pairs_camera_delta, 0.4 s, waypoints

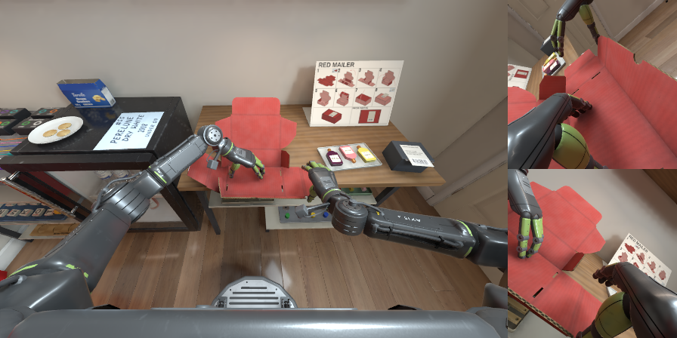R 190 50 607, -4 21 98, -7 -98 20, 96, tips 15 -12 123, 21 106 124, 4 106 126, -12 107 122, -28 104 102. L -30 27 685, 3 63 77, -100 1 3, 96, tips 15 13 122, 21 -106 124, 3 -109 125, -13 -107 122, -28 -104 102. Base. Head 0 50. Camera 1377, 0 -64 -77

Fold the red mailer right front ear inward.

R: position x=-27 y=-5 z=+10 rotation rx=+5.9 ry=+1.2 rz=+2.7 thumb thumb_x=+0 thumb_y=+0 thumb_z=+0 index index_x=+0 index_y=+1 index_z=+0 middle middle_x=+1 middle_y=-1 middle_z=+0 ring ring_x=+0 ring_y=+1 ring_z=-1 little little_x=+0 little_y=+0 little_z=+0 | L: position x=-1 y=+11 z=+9 rotation rx=-0.8 ry=-1.0 rz=+1.0 grip=-6 thumb thumb_x=-1 thumb_y=-6 thumb_z=+1 index index_x=+0 index_y=+1 index_z=+0 middle middle_x=+1 middle_y=+8 middle_z=+2 ring ring_x=+0 ring_y=+0 ring_z=+0 little little_x=+0 little_y=+0 little_z=-1 | base forward=+0 left=+0 turn_left=+0.0
